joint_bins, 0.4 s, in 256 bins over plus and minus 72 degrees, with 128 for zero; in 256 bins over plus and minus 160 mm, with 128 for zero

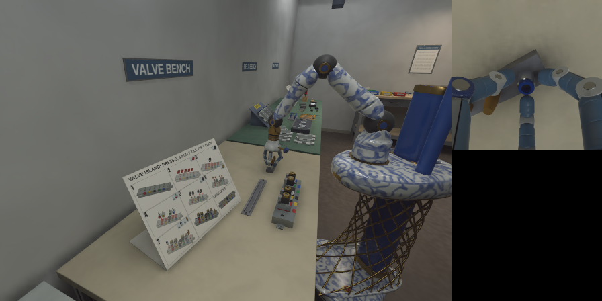R joints 22 43 -11 109 14 30 -42, 441 -227 42, 0 0 -100, 100 -1 0, 30, tips 0 -23 146, 20 11 146, -20 12 146. Torso joints 594. Base. Camera 834 800 565, -12 -92 -38, -99 13 1

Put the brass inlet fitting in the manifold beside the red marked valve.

128 128 128 128 128 128 128 25 128 135 126 120 124 126 136 123 126 128 128 128 128
